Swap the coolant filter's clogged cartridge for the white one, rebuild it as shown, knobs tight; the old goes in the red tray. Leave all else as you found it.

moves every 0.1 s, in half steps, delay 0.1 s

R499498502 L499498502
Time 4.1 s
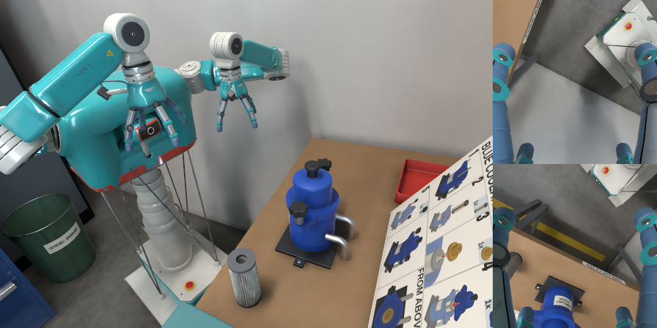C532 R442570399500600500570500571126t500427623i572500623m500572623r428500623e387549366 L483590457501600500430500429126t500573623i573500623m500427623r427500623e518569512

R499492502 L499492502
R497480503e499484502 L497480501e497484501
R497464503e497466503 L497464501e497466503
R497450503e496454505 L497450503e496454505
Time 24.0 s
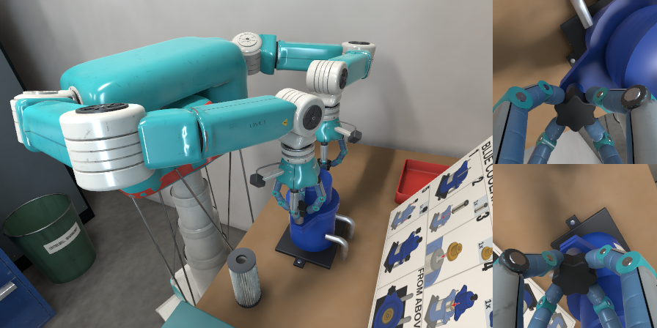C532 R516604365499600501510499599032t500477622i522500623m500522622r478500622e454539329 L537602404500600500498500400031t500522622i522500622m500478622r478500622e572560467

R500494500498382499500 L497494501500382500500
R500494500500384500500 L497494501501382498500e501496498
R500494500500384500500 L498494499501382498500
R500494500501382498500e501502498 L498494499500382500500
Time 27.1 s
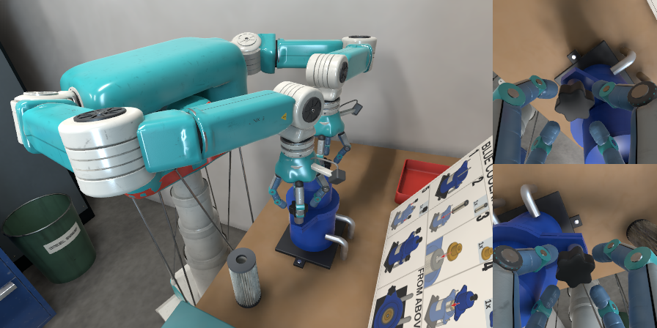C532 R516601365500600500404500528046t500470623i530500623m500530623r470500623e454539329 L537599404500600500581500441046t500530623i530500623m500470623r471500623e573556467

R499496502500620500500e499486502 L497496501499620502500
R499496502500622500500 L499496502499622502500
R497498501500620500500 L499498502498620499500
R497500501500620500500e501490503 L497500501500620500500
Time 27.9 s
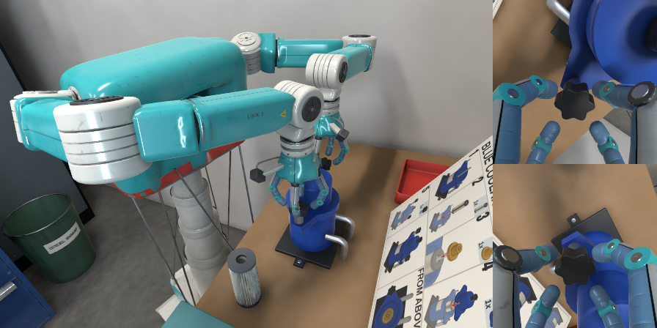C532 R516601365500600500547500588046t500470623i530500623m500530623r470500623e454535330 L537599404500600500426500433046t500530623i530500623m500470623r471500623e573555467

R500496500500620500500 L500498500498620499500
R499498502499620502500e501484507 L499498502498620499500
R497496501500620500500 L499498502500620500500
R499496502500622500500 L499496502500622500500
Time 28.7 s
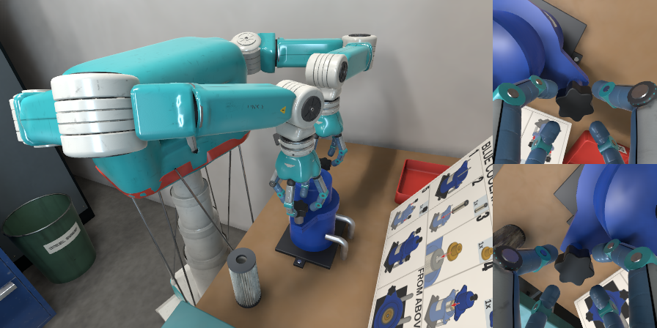C532 R516601365500600500576500436046t500470623i530500623m500530623r470500623e455528332 L537599404500600500450500586046t500530623i530500623m500470623r471500623e573555467

R500498500500620500500e501480509 L499506502500612500500
R499502502500620500500 L497512501500584500500
R499504502500614500500 L497512501500554500500
R497510501500584500500 L497508501500526500500
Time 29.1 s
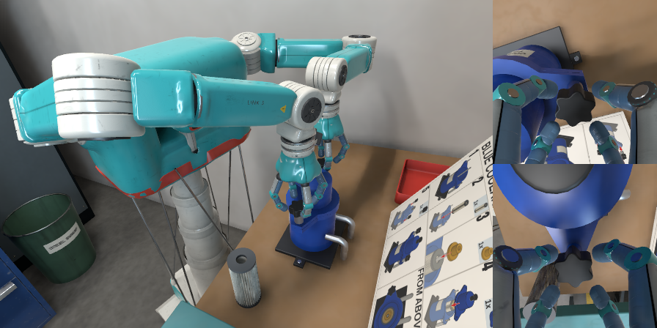C532 R516601365500600500500500400046t500470623i530500623m500530623r470500623e455525334 L537601404500600500511500599046t500530623i530500623m500470623r471500623e573556467

R497512501500552500500
R499508502500524500500 Lt500500501r499500501
Lm500498501
hold
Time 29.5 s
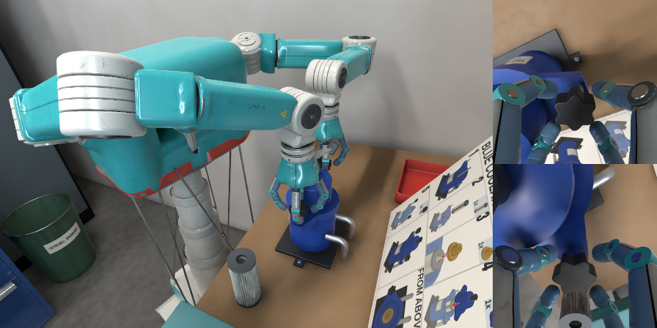C532 R516603365500600500476500403046t500470623i530500623m500530623r470500623e455525334 L537602404500600500514500599046t500530623i530500623m500471623r469500623e573556467

hold
Rt500504500i495500500m500495500r505500500 Lt500494500i496500501m500504501r506500500
Rt500511500i488500500m500488500r512500500 Lt500488500i489500501m500511500r512500500
Lt500493500i491500501m500509500r510500500
Rt500505498i491500497m500491497r510500497 Lt500493497i490500496m500511496r511500496
Rt500511494i483500491m500482491r519500490 Lt500486492i481500490m500521489r521500489
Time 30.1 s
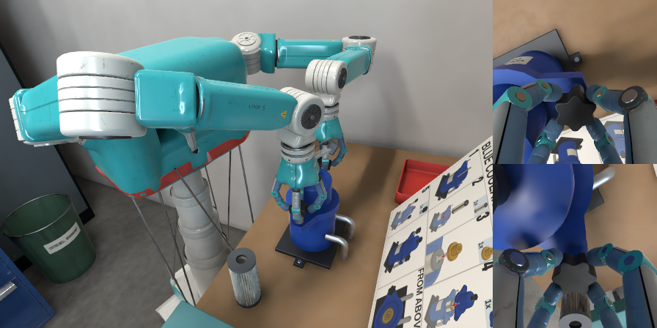C532 R516603365500600500477500403034t500477624i523500624m500524624r476500624e455525334 L537602404500600500514500599034t500523624i523500624m500476624r476500624e573556467

Rt500519488i472500482m500472482r529500481 Lt500478487i472500481m500530480r531500480
R497496501498490499500t500520489i472500483m500472483r530500482e501496503 Li472500483m500530482
R497494501498448499500r529500483 Lt500485493i481500490m500520489r521500489
R497494501500406500500e499512493 L499494502500488500500m500520490
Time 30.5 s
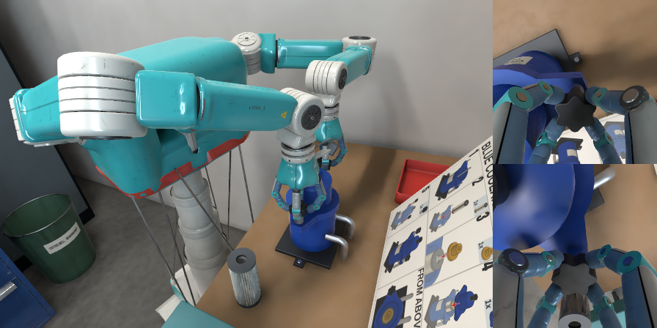C532 R516604365500600500484500401031t500477622i522500622m500522622r478500623e455526334 L537602404500600500514500599031t500522622i522500622m500478623r477500623e573556467

R497494501500386500500t500513495i481500491m500482491r520500490 L499494502500446500500
R497494501500384500500 L499494502500406500500
R497494501500382500500t500515493i478500489m500478489r523500488e497514492 L499494502500388500500
R498494499500382500500t500513494i481500491m500481491r520500490 L499494502500384500500t500483491i478500488m500524487r524500487
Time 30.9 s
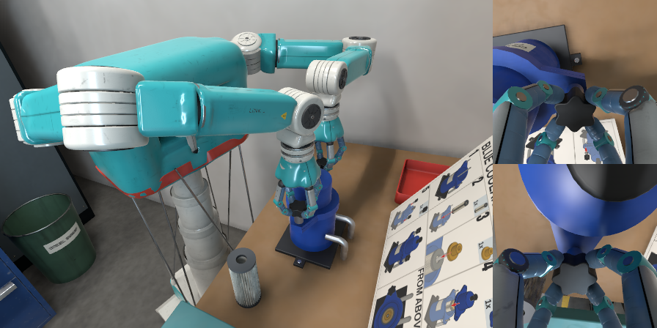C532 R516604365500600500561500421032t500477622i522500622m500522622r478500623e455530332 L537602404500600500468500595031t500522623i522500622m500478623r477500623e572557467

R497494501500384500500t500515492i478500488m500478488r523500487 L499494502500382500500t500485493i481501491m500521490r521501490
R497494501500384500500t500513494i481499490m500481491r520499490e497516492 L497494501501382498500t500484492i479501489m500522488r522501488
R498494499500382500500t500514493i479499489m500480489r521499489 L497494501501382498500t500482491i477501487m500525486r525501486
R498494499500382500500t500513494i481499490m500481491r520499490e499506497 L499494502500382500500t500485493i481501490m500521489r521501489
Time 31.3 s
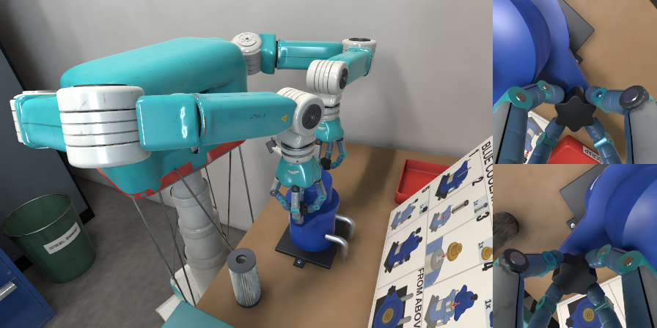C532 R516604365500600500600500495032t500477622i522500622m500522622r478500623e455533331 L537602404500600500407500537031t500522623i522500622m500478623r477500623e572558467

R498494499501384498500t500514493i479499489m500480489r521499489 L497494501500382500500i481501491m500521490r521501489
R498494499499384497500t500516492i476499487m500477487r524499487 L497494501501384498500i481501491r521501489
R498494499500384500500t500518490i474499484m500474485r527499484 L497494501501384498500i481501491r521501489
R500494500500382500500t500519490i472499483m500472484r528499483e499510497 L497494501500382500500
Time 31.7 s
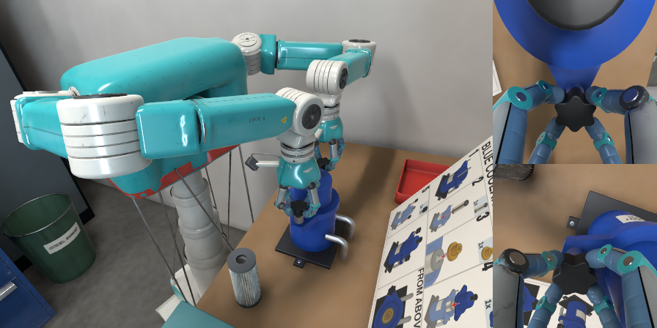C532 R516604365500600500569500573031t500478622i522500622m500522622r478500623e454536330 L537602404500600500411500454031t500522623i522500622m500478623r477500623e572559467

R500494500500382500500i472499483r528499483 L497494501500382500500
R500494500499382497500i472499483r528499483e499506497 L497494501500382500500
R500494500499382497500 L497494501501384498500
R500494500500382500500 L497494501501384498500
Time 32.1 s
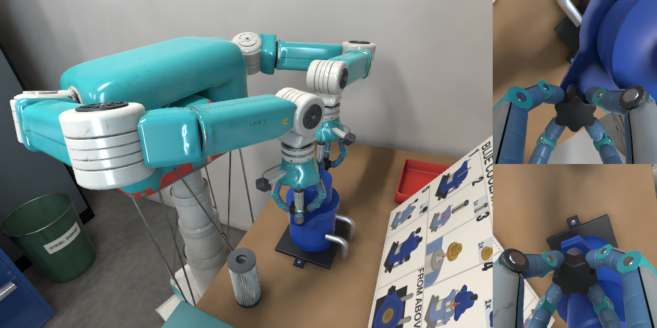C532 R516604365500600500489500599031t500478622i522500622m500522622r478500622e454538329 L537602404500600500478500402031t500522623i522500622m500478623r477500623e572559467

R500494500500382500500e500506500 L497494501500382500500i481501491r521501489e501502498
R499494502501384498500 L497494501500382500500t500483492i478501489m500524487r524501487
R499494502501384498500 L497494501501382498500t500481490i475501487m500527485r527501485
R499494502500382500500t500515492i477499487m500477487r524499487e500502500 L497494501501384498500t500483491i478501489m500524487r524501487e499500497
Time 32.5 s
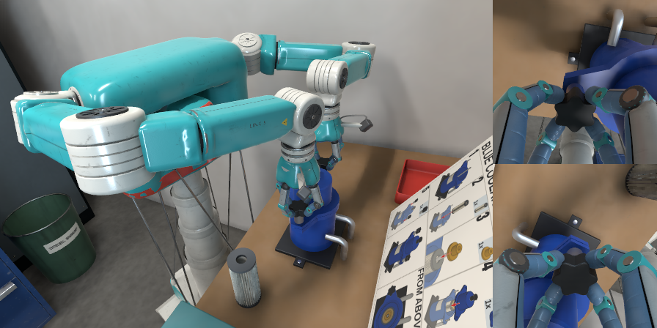C532 R516604365500600500417500556031t500478622i522500622m500522622r478500622e454540329 L537602404500600500560500420031t500522623i522500622m500478623r477500623e572560467

R499494502500384500500t500513494i480499489m500479489r521499489 L497494501500384500500t500484492i480501490m500522488r523501488
R499494502501394498500t500512494i481499490m500481490r520499490 L497494501500382500500t500482491i477501488m500525486r525501486
R497494501501434498500t500515493i478499488m500478488r523499488 L497494501500382500500t500484492i480502490m500522488r523502488
Rt500514494i480499490m500479490r522499489 L497494501500394500500t500485493i481502491m500521490r521502489
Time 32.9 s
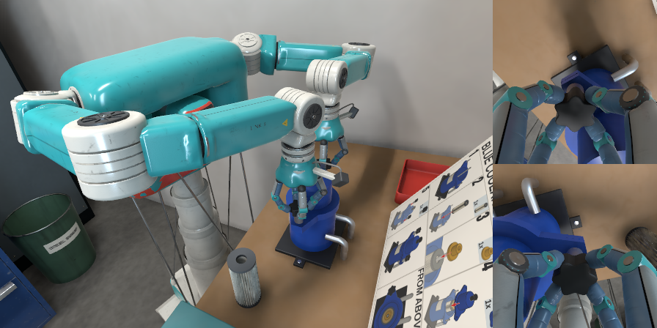C532 R516604365500600500402500481032t500477622i522500622m500522622r477500622e454541329 L537602405500600500600500494031t500522623i522500622m500478623r477500623e572561467

Rt500513495i481499491m500481491r520499490 L497494501500434500500t500484492i480502490m500522488r523502488
R499494502500500500500t500513494i481499491r520499490 Lt500485493i481502491m499521490r521502489
Ri481499491r520499490 Li481502491r521502489
Ri481499491r520499490 Li481502491r521502489
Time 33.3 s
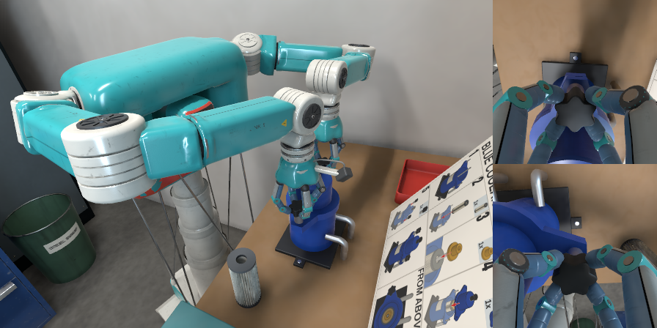C532 R516604365500600500403500477032t500477622i522500622m500522622r477500622e454542329 L537602405500600500594500533031t500522623i522500622m500478623r477500623e572561467

Rt500510496i485499493m500485493r516499493 Lt500489495i485501494m500516493r517501493
Rt500503499i495500498m500495498r505500498 Lt500497498i496500498m500505498r505500498
Rt500499500i501500500m500501500r499500500 Lt500501500i501500500m500499500r499500500
Rt500498500i502500500m500502500r498500500 Lt500502500i502500500m500498500r498500500
Rt500497500i503500500m500503500r497500500 Lt500503500i503500500m500497500r497500500
R497496501t500496500i503500500m500503500r497500500 Lt500504500i504500500m500495500r496500500
Rt500498500i503500500 Lt500505500i505500500m500495500r495500500
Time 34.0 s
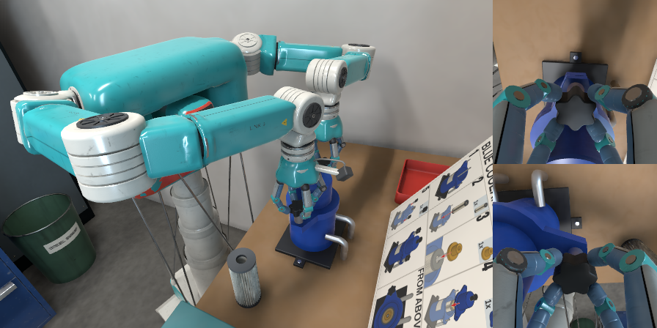C532 R516603365500600500403500477038t500474622i525500623m500526623r474500623e454541329 L537601404500600500595500533038t500526623i526500623m500475623r474500623e572561467

Rt500498500i503500500m500503500r497500500 Lm500496500
Rt500498500i503500500r497500500 Lt500502500r498500500
Rm500502500
L499496502m500499500
Rm500501500 L500494500
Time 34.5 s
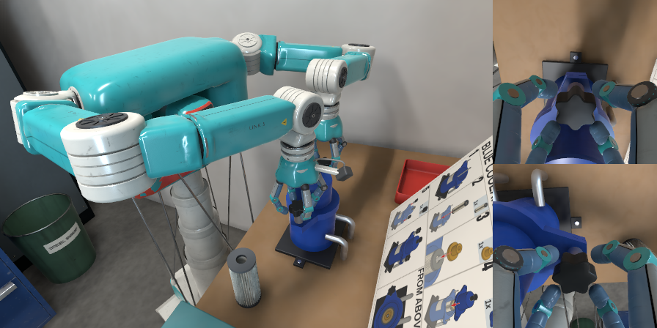C532 R516603365500600500403500477045t500471622i529500623m500529623r470500623e454541329 L537601404500600500595500533046t500530623i530500623m500470623r470500623e572561467

Ri501500500 L500490500500504500500
R499494502 L499488502500518500500e504474502
R499490502500504500500t500499500 L499486502500540500500e504468502
R499486502500518500500 L497486501500574500500e503476499
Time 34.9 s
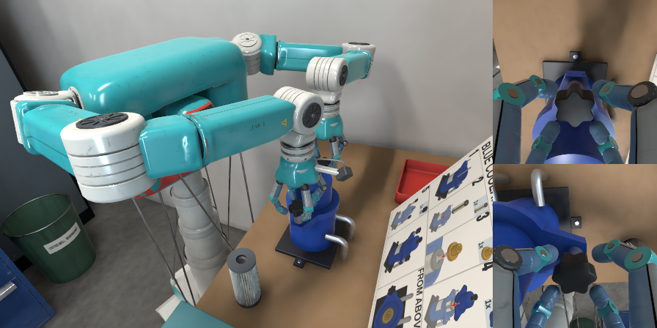C532 R516603365500600500403500478046t500471622i530500623m500530623r470500623e454541329 L537600404500600500597500524047t500530623i530500623m500470623r470500623e572557467

R498486499500540500500 L497488501500604500500e501492498
R498486499500574500500e499484502 L499492502500616500500e500498500
R499488502498604499500e499484502 L499496502500620500500
R498494504500618500500e501488503 L499498502500620500500
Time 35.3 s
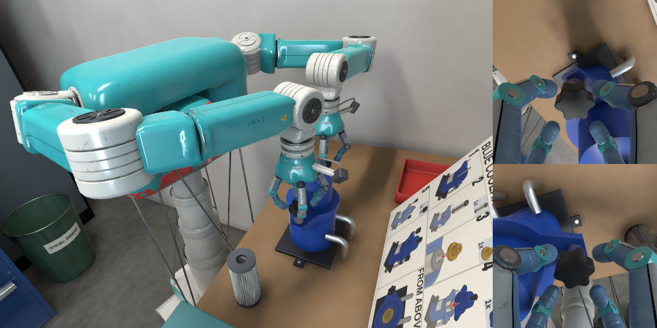C532 R516600365500600500402500518047t500470622i530500623m500530623r470500623e454538329 L537598404500600500587500451047t500530623i530500623m500470623r470500623e573555466

R499498502500622500500 L497498501499622502500
R498496499500622500500 L498498499499622502500
R497496501500620500500e499486502 L499498502498620499500
R499496502499618502500 L499496502498620499500
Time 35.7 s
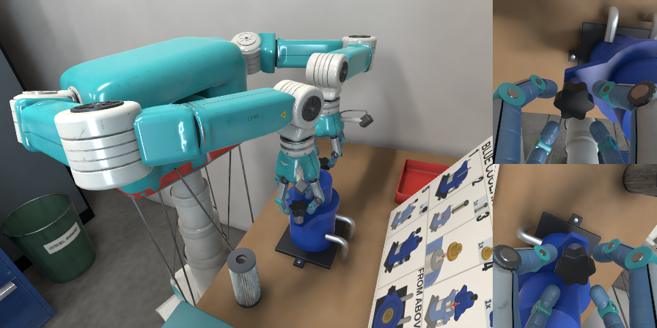C532 R516600365500600500452500588047t500470622i530500623m500530623r470500623e454536329 L537598404500600500516500401047t500530623i530500623m500470623r470500623e573555467

R499496502499620502500 L499496502500620500500
R499498502500622500500e499490502 L499498502500620500500
R498498499500620500500 L497498501499620502500
R497496501500620500500e500484504 L499498502499620502500
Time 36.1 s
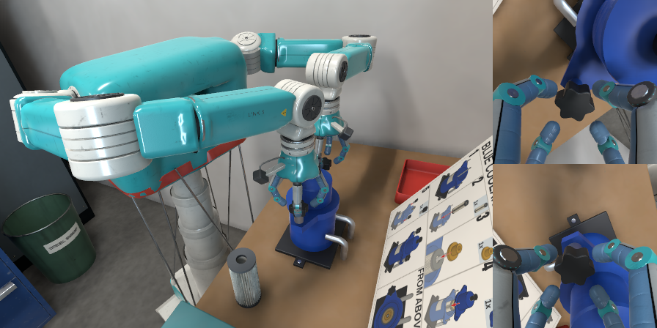C532 R516600365500600500538500592047t500470622i530500623m500530623r470500623e454534330 L537598404500600500434500425047t500530623i530500623m500470623r470500623e573555467

R499498502500620500500 L499498502500620500500
R499496502500620500500 L499496502500620500500
R500496500500620500500e503482508 L497496501500622500500
R497496501500622500500 L500496500500622500500
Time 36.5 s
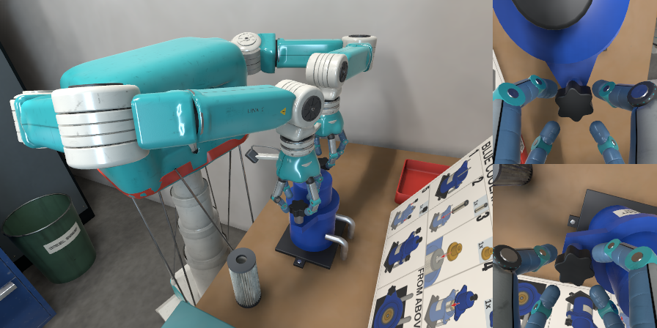C532 R516600365500600500596500529047t500470622i530500623m500530623r470500623e454530331 L537598405500600500400500504047t500530623i530500623m500470623r470500623e573555467

R499498502500622500500 L499498502500620500500
R497500501500620500500e501484507 L497498501499620502500
R500496500500620500500 L498498499499620502500
R499496502500620500500 L499500502498620499500
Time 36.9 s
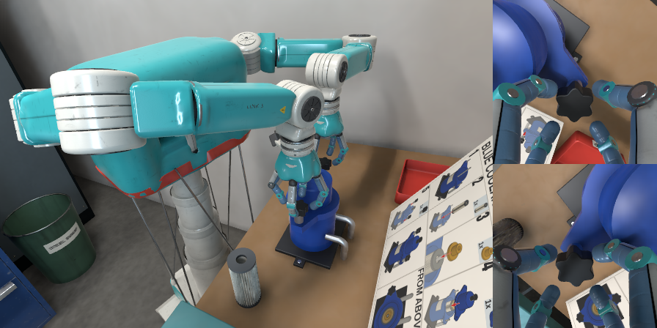C532 R516600365500600500583500444047t500470622i530500623m500530623r470500623e454527333 L537598404500600500441500581047t500530623i530500623m500470623r470500623e573555467

R499498502500620500500e502480512 L499506502498612499500
R497502501500620500500 L499512502500586500500
R499504502500612500500 L499512502500552500500
R497510501500584500500 L497506501500524500500
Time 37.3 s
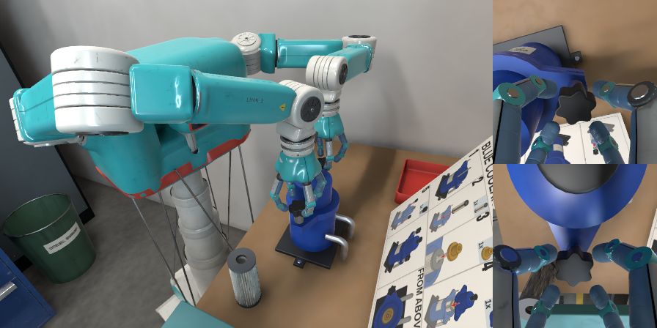C532 R516601365500600500509500400047t500470622i530500623m500530623r470500623e455523335 L537601405500600500508500600047t500530623i530500623m500470623r470500623e573556467

R497512501500554500500e505494509
R499508502500524500500
hold
hold
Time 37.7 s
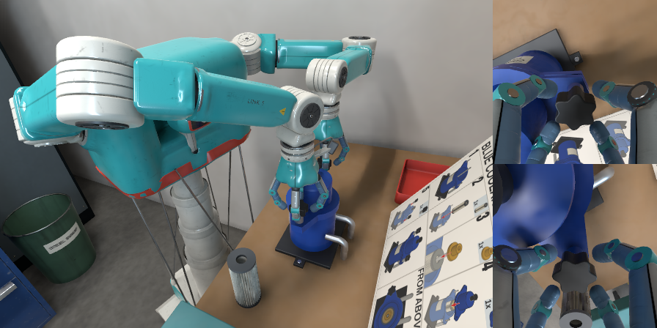C532 R516603365500600500475500403047t500470622i530500623m500530623r470500623e456522336 L537601405500600500514500599046t500530623i530500623m500470623r470500623e573556467

hold
Rt500503500i496500500m500496500r505500500 Lt500496500i495500500m500504500r505500500
Rt500510500i489500500m500489500r512500500 Lt500489500i488500500m500511500r512500500
Rt500510500 Lt500491500i491500500m500509500r509500500
Rt500509500i494500500m500496500r505500500 Lt500494498i491500497m500510497r510500497
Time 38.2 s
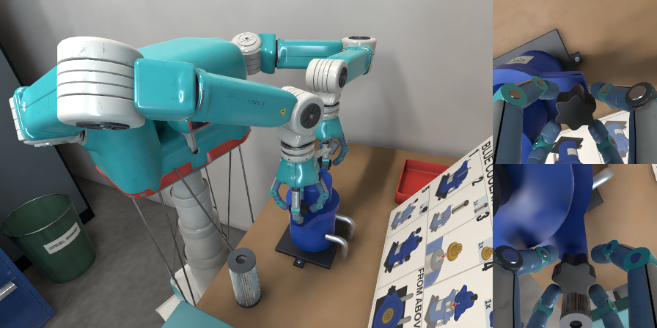C532 R516603365500600500476500403036t500475623i525500623m500525623r475500624e456522336 L537601404500600500514500599035t500524623i524500623m500476623r475500624e573556467

Rt500500499i498500499m500498499r504500498 Lt500489494i482500491m500517491r519500490
Rt500508496i486500493m500485493r517500492 Lt500483490i474500484m500526484r528500483
Rt500517491i474500486m500474486r528500485 Lt500483491m500525486r527500484
Rt500522489i469500482m500469482r533500480 L499496502i475500486m500524487r526500485
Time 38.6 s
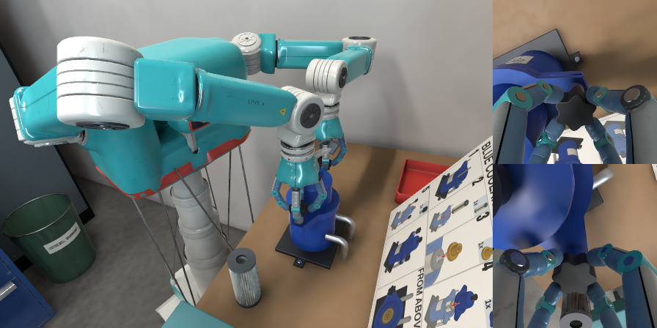C532 R516603365500600500476500403032t500477623i523500623m500522623r476500623e456522336 L537601404500600500514500599031t500522622i523500622m500478622r477500623e573557467

R497496501500490500500t500521489i470500482 Lt500483491i474500485m500525486r527500484
R497496501500448500500i471500483 Lt500485493i477500488m500522489r524500487
R499496502500406500500 L499496502500490500500t500488495i481500491m500518491r521500490
R499496502500388500500m500471483e498516490 L499496502500448500500t500487494i479500490m500520490r522500489
